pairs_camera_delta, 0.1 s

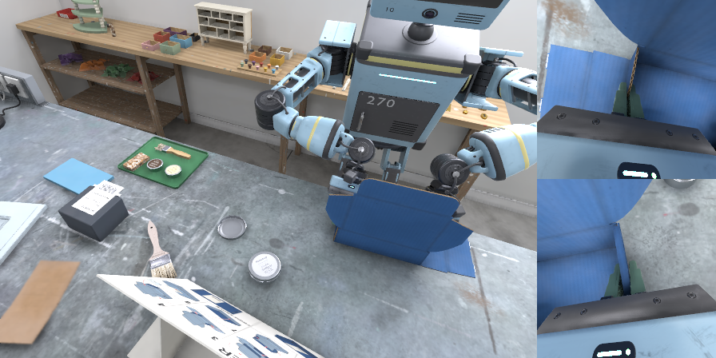R 199 121 853, -29 95 12, -94 -30 13, 12. L 413 171 810, -16 93 32, -95 -23 20, 2. Base. Camera 698, 2 -73 -69

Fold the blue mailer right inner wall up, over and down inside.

R: position x=-1 y=+4 z=+0 rotation rx=-1.0 ry=+1.8 rz=-0.4 grip=-12 | L: position x=-1 y=+4 z=+6 rotation rx=-0.3 ry=+0.9 rz=-0.1 grip=-2 | base forward=+0 left=+0 turn_left=+0.0
